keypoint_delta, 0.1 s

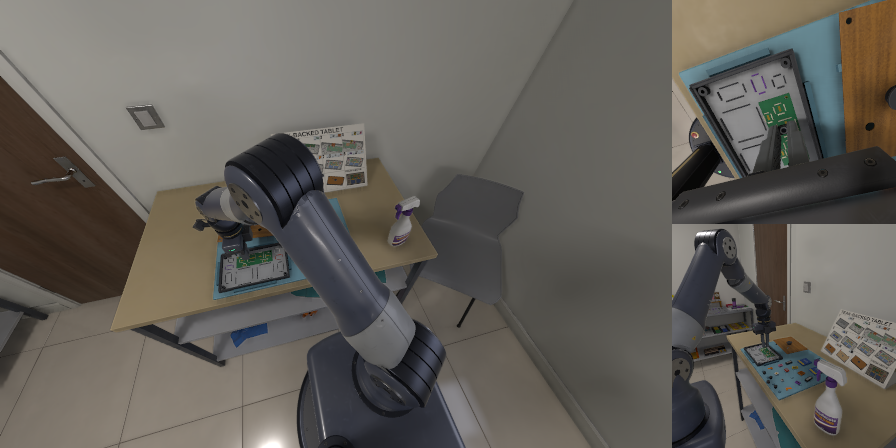R -284 626 391, 1 100 0, -23 0 97, 11. Base. Camera 675, 0 77 63, 100 0 0

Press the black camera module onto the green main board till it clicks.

R483501495496500512501500490 B500500500
